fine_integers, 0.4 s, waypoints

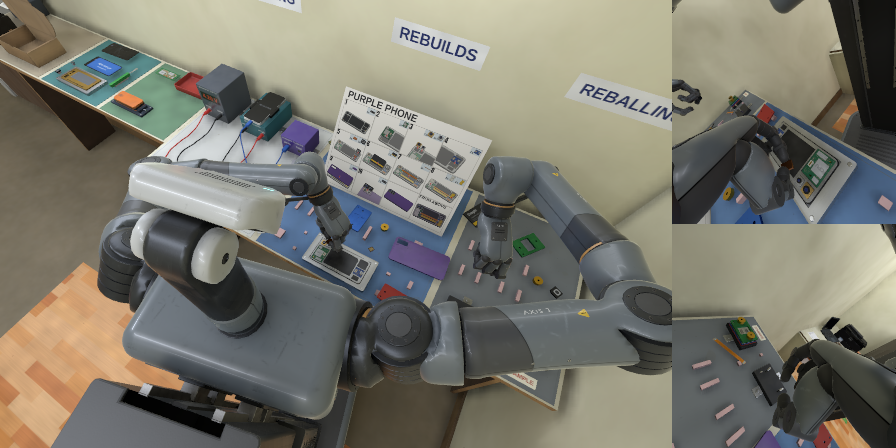R 378 -404 145, 0 0 -100, -97 -23 0, 6, tips 17 30 107, 25 63 109, 6 44 75, -13 40 67. L 376 -24 53, -1 1 -100, 52 85 0, 0, tips 17 -34 108, 25 -56 109, 6 -44 66, -13 -42 58. Base. Camera -36 -150 843, 51 14 -85, 28 -96 1
37769,-40366,14474,24601,-19534,-59,614,1708,3046,10745,2538,6253,10859,560,4367,7489,-1309,4009,6676,37597,-2423,5286,-8483,-30124,-75,0,1701,-3416,10756,2477,-5629,10939,560,-4405,6561,-1345,-4199,5803,0,0,0

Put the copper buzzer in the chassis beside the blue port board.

37770,-40380,14461,24604,-19542,-73,647,1699,2997,10807,2525,6261,10855,560,4382,7536,-1328,4007,6687,32988,-8110,4614,-17379,-26070,-8,0,1795,-3870,10573,2474,-5200,10722,560,-4406,6551,-1322,-4124,5837,1,0,3
